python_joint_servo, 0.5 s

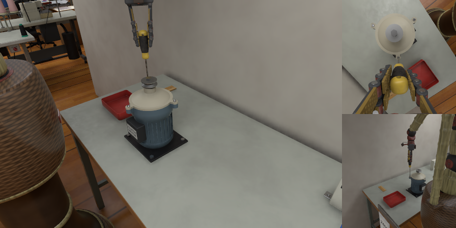R joints -1 6 31 99 0 44 113, 544 13 376, 0 0 -100, -93 38 0, 31. Torso joints 377. Base. Camera 278 -806 623, 33 76 -55, 90 -43 -5
arm.servo_j([-0.021, 0.109, 0.540, 1.722, 0.005, 0.770, 1.976])
arm.gripper.move(0.031)
torso.move(0.377)
base.move(0.000, 0.000, 0.000)

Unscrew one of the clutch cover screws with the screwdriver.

arm.servo_j([-0.015, 0.106, 0.553, 1.732, 0.001, 0.746, 0.949])
arm.gripper.move(0.000)
